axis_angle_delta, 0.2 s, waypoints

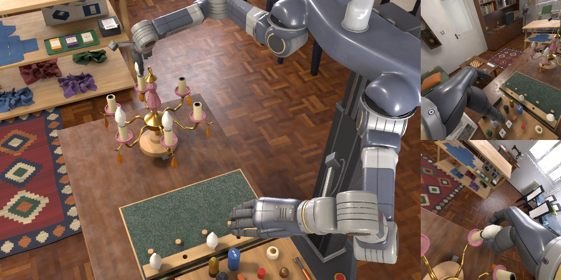R 458 -546 243, -1 -1 -100, -14 -99 1, 25, tips 15 27 124, 24 67 125, 6 67 125, -10 42 56, -22 41 51. L 487 309 432, -7 -41 -91, -85 50 -16, 96, tips 15 12 123, 21 -106 124, 4 -106 125, -13 -107 122, -28 -104 102. Base. Camera 830 738 1217, -32 -62 -72, -89 45 0

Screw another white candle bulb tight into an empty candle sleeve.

right position: -0.1 0.0 0.2; rotation: -0.03 0.01 -1.00 21.1; gripper: 1.1; thumb: 0.1 0.7 -0.1; index: 0.0 -0.3 0.0; middle: 0.0 -0.4 -0.1; ring: -0.1 0.1 -0.1; little: 0.0 0.0 0.0
left position: -0.1 0.0 0.0; rotation: -0.96 -0.25 0.14 0.1
base: 0.0 -0.1 0.0
